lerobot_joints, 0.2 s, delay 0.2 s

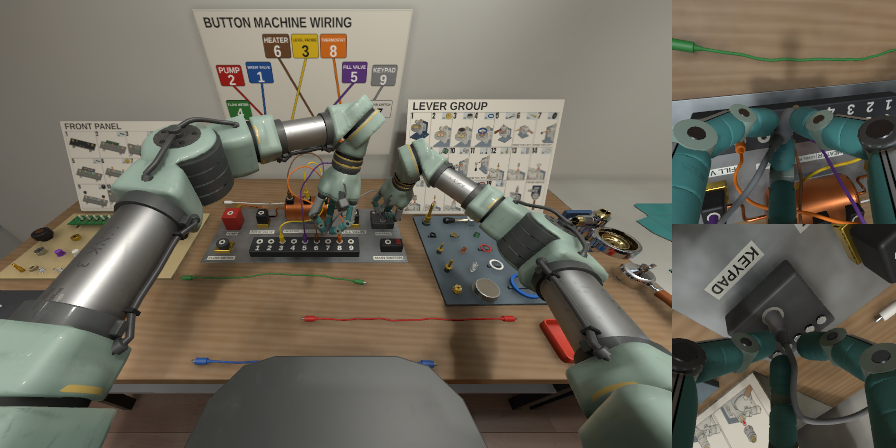R joints 74 24 -66 70 -148 97 172, 690 -159 70, 35 10 -93, 87 32 36, 12, tips 0 -15 144, 12 11 145, -9 4 143. L joints 99 2 -94 68 -131 136 134, 517 18 164, -14 26 -96, -48 83 29, 9, tips 0 13 144, 10 -7 145, -10 -7 145. Torso joints 309. Base. Head 0 42. Camera 111 -1 549, 73 0 -68, 0 -100 0
{"right_j1.pos": 74.5, "right_j2.pos": 24.3, "right_j3.pos": -66.5, "right_j4.pos": 70.2, "right_j5.pos": -148.3, "right_j6.pos": 97.1, "right_j7.pos": 171.7, "right_grip.pos": 8, "right_thumb_x.pos": 0.0, "right_thumb_y.pos": -15.0, "right_thumb_z.pos": 143.9, "right_index_x.pos": 12.5, "right_index_y.pos": 11.4, "right_index_z.pos": 144.9, "right_middle_x.pos": -8.7, "right_middle_y.pos": 4.0, "right_middle_z.pos": 142.6, "left_j1.pos": 98.9, "left_j2.pos": 2.0, "left_j3.pos": -93.7, "left_j4.pos": 67.9, "left_j5.pos": -130.7, "left_j6.pos": 136.4, "left_j7.pos": 134.4, "left_grip.pos": 6, "left_thumb_x.pos": 0.0, "left_thumb_y.pos": 13.2, "left_thumb_z.pos": 144.0, "left_index_x.pos": 9.7, "left_index_y.pos": -7.1, "left_index_z.pos": 144.7, "left_middle_x.pos": -9.8, "left_middle_y.pos": -7.5, "left_middle_z.pos": 144.5, "t1.pos": 308.5, "forward.pos": 0.0, "left.pos": 0.0, "turn_left.pos": 0.0, "pan.pos": 0.0, "tilt.pos": 42.4}

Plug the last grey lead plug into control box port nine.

{"right_j1.pos": 76.4, "right_j2.pos": 31.9, "right_j3.pos": -65.4, "right_j4.pos": 86.7, "right_j5.pos": -149.5, "right_j6.pos": 109.3, "right_j7.pos": 169.8, "right_grip.pos": 16, "right_thumb_x.pos": 0.0, "right_thumb_y.pos": -18.6, "right_thumb_z.pos": 146.0, "right_index_x.pos": 16.0, "right_index_y.pos": 10.4, "right_index_z.pos": 145.9, "right_middle_x.pos": -16.6, "right_middle_y.pos": 8.8, "right_middle_z.pos": 146.2, "left_j1.pos": 95.5, "left_j2.pos": 4.9, "left_j3.pos": -87.7, "left_j4.pos": 71.7, "left_j5.pos": -132.9, "left_j6.pos": 131.1, "left_j7.pos": 141.4, "left_grip.pos": 0, "left_thumb_x.pos": 0.0, "left_thumb_y.pos": 10.1, "left_thumb_z.pos": 142.2, "left_index_x.pos": -7.1, "left_index_y.pos": -3.2, "left_index_z.pos": 134.8, "left_middle_x.pos": 7.1, "left_middle_y.pos": -3.2, "left_middle_z.pos": 135.6, "t1.pos": 308.2, "forward.pos": 0.0, "left.pos": -0.1, "turn_left.pos": 0.0, "pan.pos": 0.0, "tilt.pos": 42.4}
